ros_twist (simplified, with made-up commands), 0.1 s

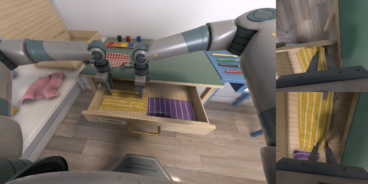R 516 42 724, 0 0 -100, 100 0 0, 26. L 516 228 723, 0 0 -100, 100 0 0, 26. Base. Camera 132 11 1192, 64 8 -76, 12 -99 0

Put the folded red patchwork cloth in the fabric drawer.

right_twist: {linear: {x: 0.003, y: 0.001, z: 0.069}, angular: {x: 0.00, y: 0.00, z: 0.00}}
right_gripper: {position: 0.026}
left_twist: {linear: {x: 0.004, y: 0.001, z: 0.072}, angular: {x: 0.00, y: 0.00, z: 0.00}}
left_gripper: {position: 0.026}
cmd_vel: {linear: {x: 0.000, y: 0.000}, angular: {z: 0.00}}
